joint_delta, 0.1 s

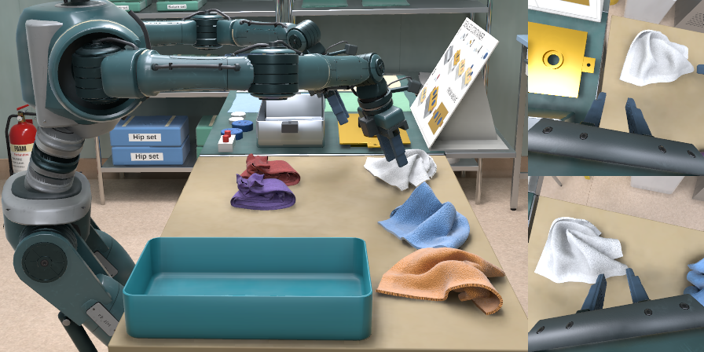R joints 91 28 -100 70 -99 64 -144, 643 -161 71, 36 6 -93, 17 -99 1, 36. L joints 85 25 -85 82 71 -71 36, 605 73 106, 40 -16 -90, -38 -93 0, 36. Torso joints 370. Base. Camera 8 -1675 576, 21 92 -32, 97 -23 -3

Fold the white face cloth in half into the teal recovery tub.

R492493502483504490475500 L494457484440500538474500 T497 B500500500
